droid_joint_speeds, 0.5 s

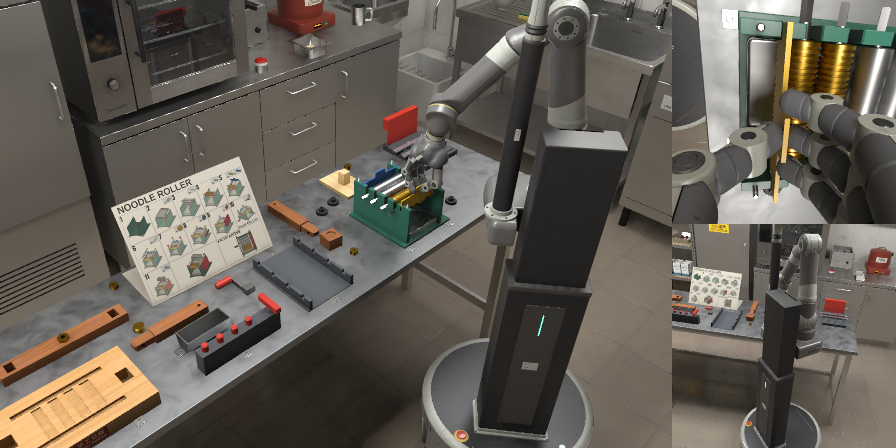R joints -70 4 10 138 -19 34 27, 154 375 1030, 11 15 -98, 60 78 19, 0, tips 0 -12 175, 30 5 176, 0 10 178, -30 5 176. Torso joints 815. Base. Camera -1558 430 2115, 80 10 -59, 13 -99 1

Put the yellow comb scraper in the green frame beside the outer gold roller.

[-0.01, 0.06, 0.00, 0.02, -0.03, -0.09, 0.08, 1.00, 0.000, 0.000, 0.000, 0.000, 0.000, 0.000, 0.000, 0.000, 0.000, 0.000, 0.000, 0.000, 0.000, 0.000, 0.000, 0.000]
